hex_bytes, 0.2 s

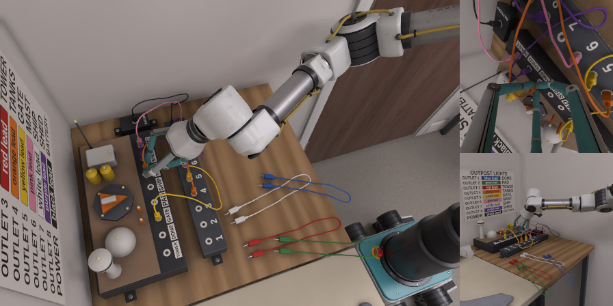R -162 722 382, -61 80 0, 45 35 -82, 6, tips 0 -11 198, 4 1 198, -10 6 199. Base. Camera 802, 4 86 51, 100 -5 0

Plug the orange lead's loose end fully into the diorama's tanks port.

82881E827800800800FFF8008008008008008008117F57FA800800800
